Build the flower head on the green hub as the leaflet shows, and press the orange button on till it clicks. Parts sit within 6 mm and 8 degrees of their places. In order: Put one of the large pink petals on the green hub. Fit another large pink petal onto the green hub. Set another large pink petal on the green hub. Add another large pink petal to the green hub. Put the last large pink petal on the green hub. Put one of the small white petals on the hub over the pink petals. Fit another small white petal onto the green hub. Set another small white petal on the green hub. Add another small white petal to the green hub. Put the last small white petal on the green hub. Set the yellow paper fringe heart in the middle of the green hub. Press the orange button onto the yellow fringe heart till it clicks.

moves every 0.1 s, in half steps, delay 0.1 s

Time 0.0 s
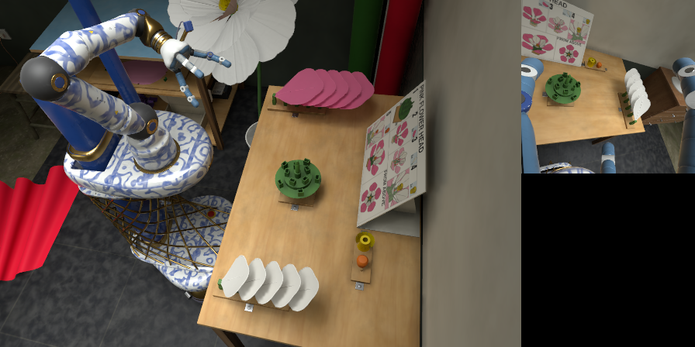C555 R446679456571539442438497422142t500418647i571541647m429541647e367636421

hold
B504501500
B513505500
B523508500
B527509500
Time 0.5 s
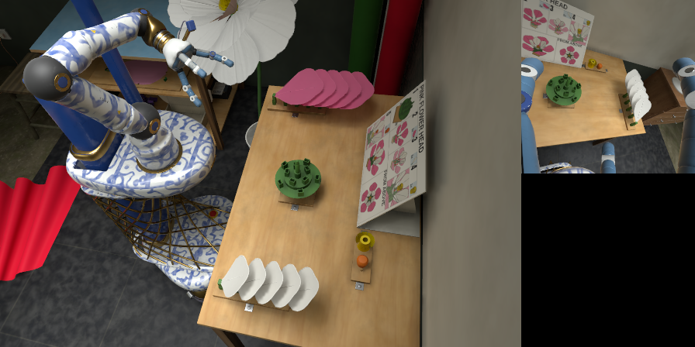C555 R451678456571539442438497422142t500418647i571541647m429541647e373636422

B523508500
B512505500
hold
hold
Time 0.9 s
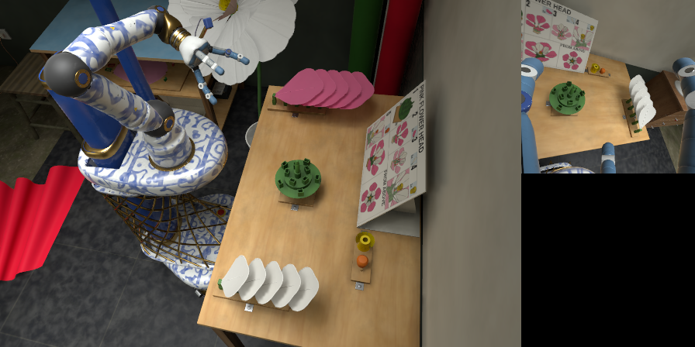C555 R458679457571539442438497422142t500418647i571541647m429541647e379636423

hold
hold
hold
hold
hold
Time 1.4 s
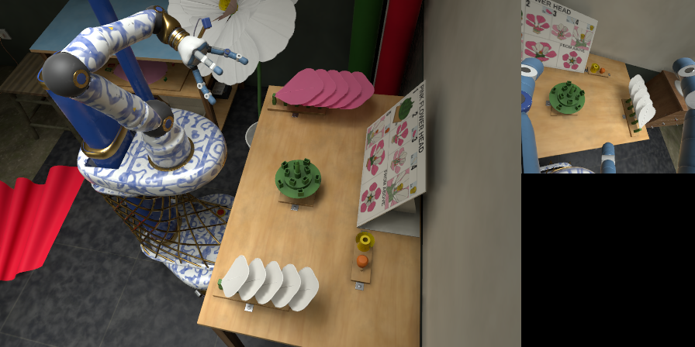C555 R458678457571539442438497422142t500418647i571541647m429541647e379636423

R502508504509506502500
R504520517527520505500
R508534530546536507500
R513548547562556507500
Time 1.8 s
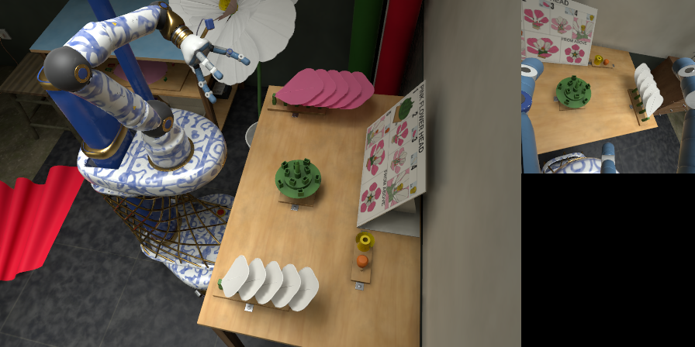C555 R459683461561553441427509432142t500418647i571541647m429541647e382633429

R520556564574576505500
R533558579582594501500
R549556591583608497500
R570550597580618494500
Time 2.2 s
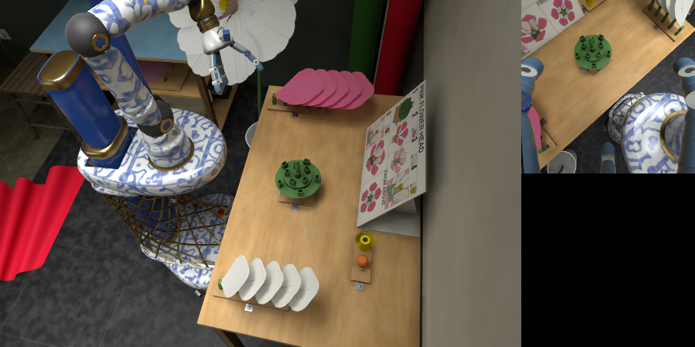C555 R464696478522586454404528507142t500418647i571541647m429541647e395626450

R588542594572620492500
R599532581560614493500
R599524562549600494500
R586516543538578495500
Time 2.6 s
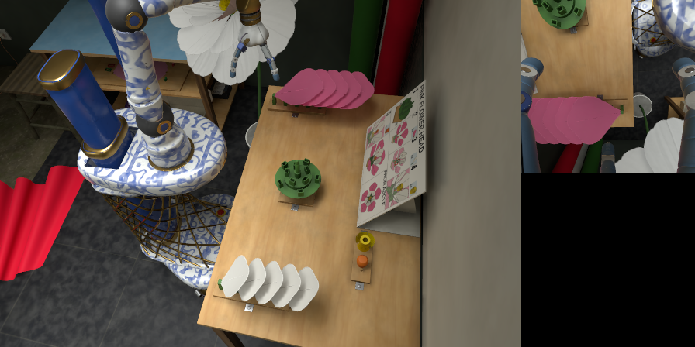C555 R484704497500599488448510585142t500418647i571541647m429541647e414628466

R560508524525550498500
R531502510513524497500
hold
R498500499501500498500
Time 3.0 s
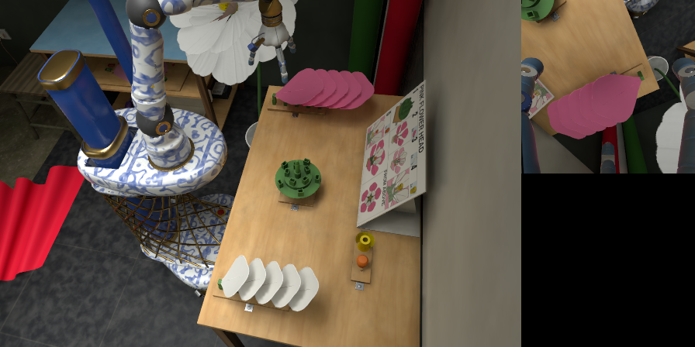C555 R492706501500600500471500596142t500418647i571541647m429541647e420630469

R498500499
hold
R498510509t500505500i495497500m505497500
R495528519503500497500t500511500i491495500m510494500
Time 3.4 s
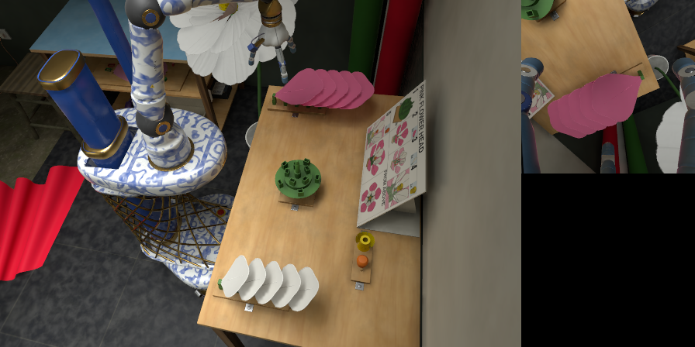C555 R492706502500600500470500595142t500419647i570540647m430540647e420630469

R493550533508500491500t500512500i490494500m510494500
R488570545515500479500t500510500i491495500m509495500
R488582552519498471500t500507500i491495500m509495500
R485586555520498470500t500505500i491495500m509495500
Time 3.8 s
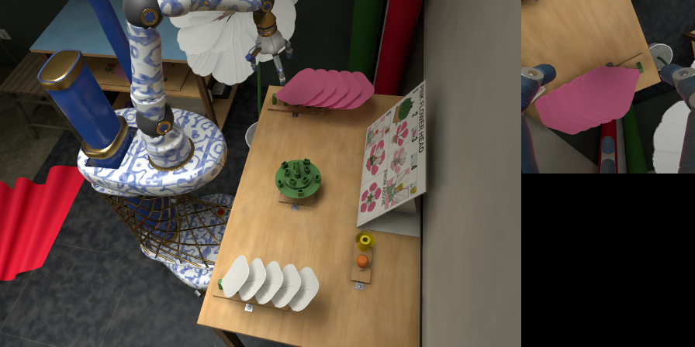C555 R491721511513599509470496595117t500433647i557533647m443533647e417629469

R488588558517500480500t500505500i491495500m509495500
R488588558509500495500t500506500i491495500m509495500
R492586556501498514500t500507500i491494500m510494500
R495584553492498535500t500508500i491494500m510494500
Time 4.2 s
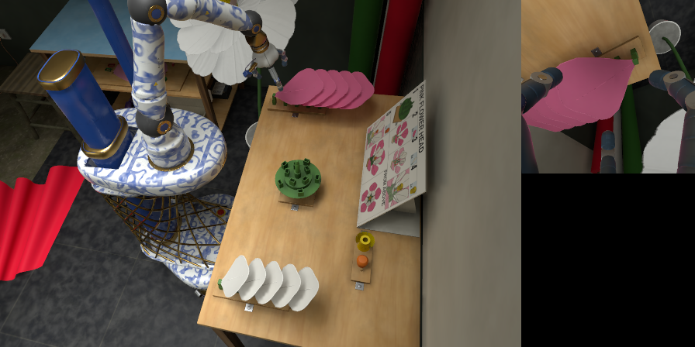C555 R488740524517597515469490595095t500440647i547527647m454527647e424632476

R499580548487498547500t500508500i490494500m510494500
R500578544487496549500t500508500i490494500m510494500
R497568534491498542500t500508500i489494500m510494500
R498556524495498525500t500508500i489494500m511494500
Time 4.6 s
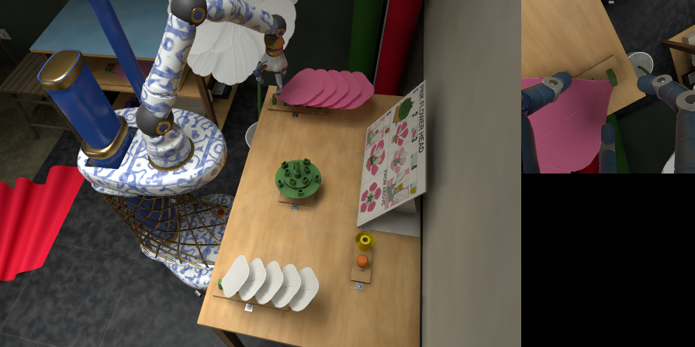C555 R487757533482598506471489595071t500450647i535520647m465520647e445648490

R497538516499498510500t500511500i489494500m511494500
R498516506500500503500t500512500i488494500m511494500
Rt500513500i490494500m507496500
Rt500513499i494497499m506497499
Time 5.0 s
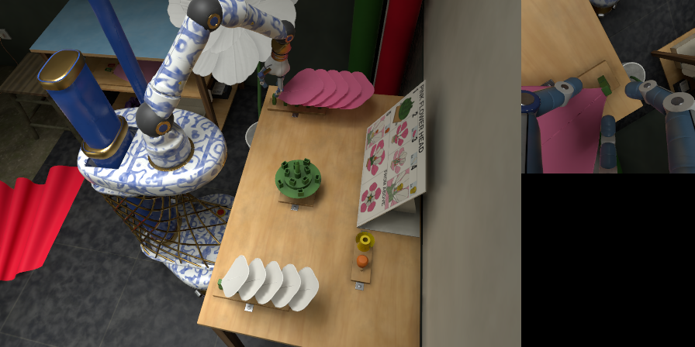C555 R487761535478597505471489595043t500464647i522513647m477513647e448652493

Rt500513499i497498499m504498499
Rt500504499i494497498m506496498
R500500500t500510496i484491492m517490492
Rt500503500i500500501m500500501
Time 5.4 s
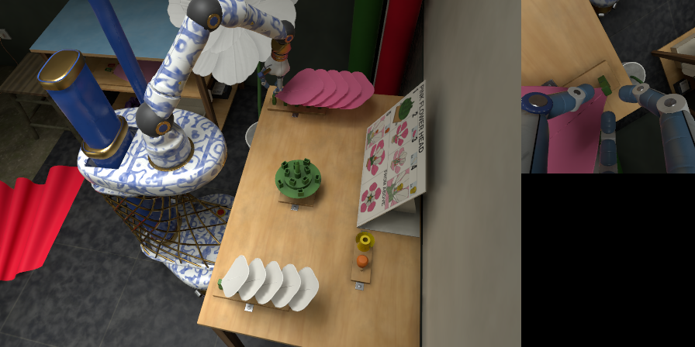C555 R487761535478597505471489595024t500475645i515509645m485509645e448652493

R495508503t500507498i495497497m505497497
R487522510500502500500t500513495i488493493m512493493
R480534515t500499502i506503502m494503502
R479538516501502498500
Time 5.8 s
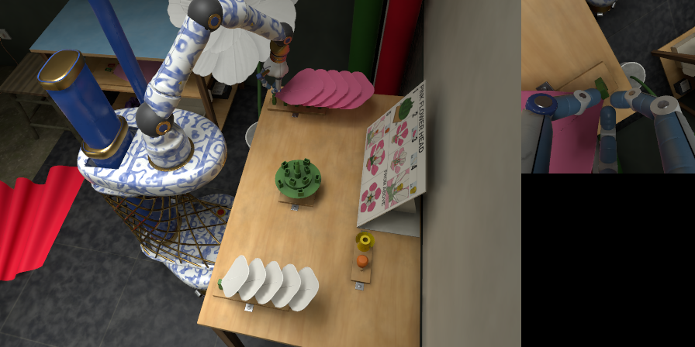C555 R484766537478597505472489595004t500486642i507504641m493504641e449654495

R484536513
R498532506500502500500t500497501
R507528501
R513524497
